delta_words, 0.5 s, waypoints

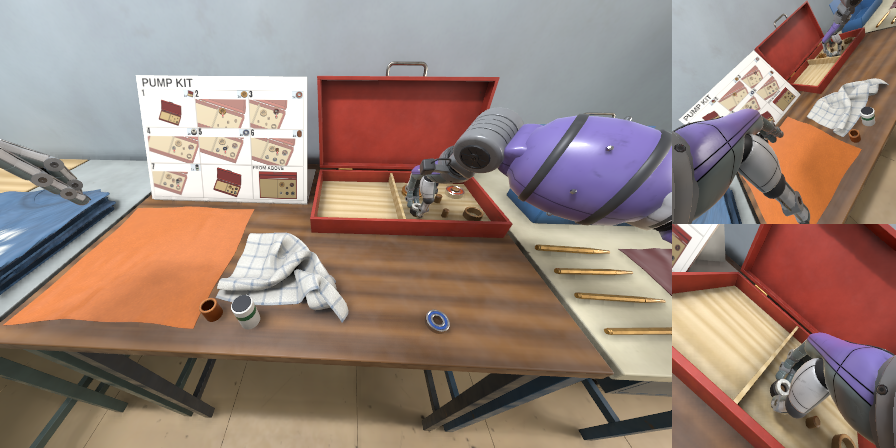R 192 320 426, 0 100 0, -13 0 99, 22, tips 15 27 124, 24 64 125, 6 65 125, -10 43 56. L -356 160 185, 0 100 0, -47 0 -89, 96, tips 15 12 123, 21 -106 124, 4 -106 125, -13 -107 122. Base. Head 3 41. Camera 1154, 0 66 75, 100 0 0

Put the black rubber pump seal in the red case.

R down 10 tipright 1 close 4t500501500i500500499m500500500r500500500 L right 0
